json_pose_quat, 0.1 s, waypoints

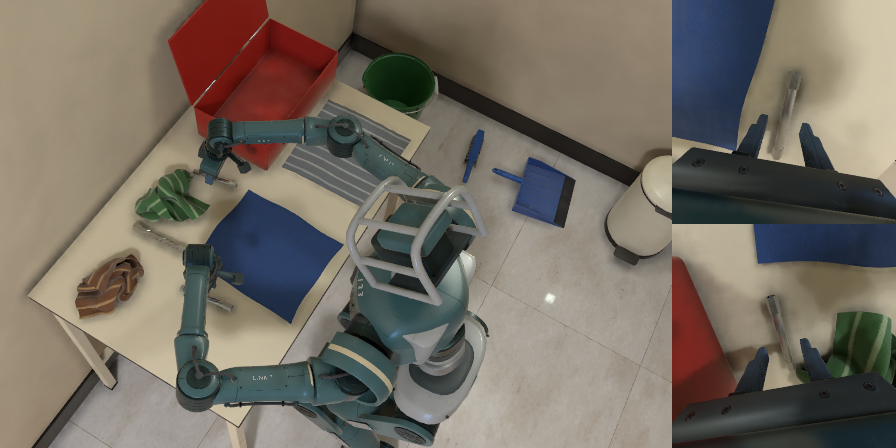R 651 -129 35, 17 2 -98, -18 98 -1, 45. L 469 169 36, 1 0 -100, -12 99 0, 45. Base. Camera -59 686 1758, 18 -44 -88, -86 -50 7
{"right": {"position": [0.651, -0.129, 0.035], "rotation": [0.088, -0.089, 0.992, 0.002], "gripper": 0.045}, "left": {"position": [0.469, 0.169, 0.036], "rotation": [0.005, -0.059, 0.998, -0.001], "gripper": 0.045}, "base": [0.000, 0.000, 0.000]}

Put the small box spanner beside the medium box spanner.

{"right": {"position": [0.654, -0.129, 0.026], "rotation": [0.087, -0.082, 0.993, 0.003]}, "left": {"position": [0.469, 0.169, 0.028]}, "base": [0.000, 0.001, 0.000]}
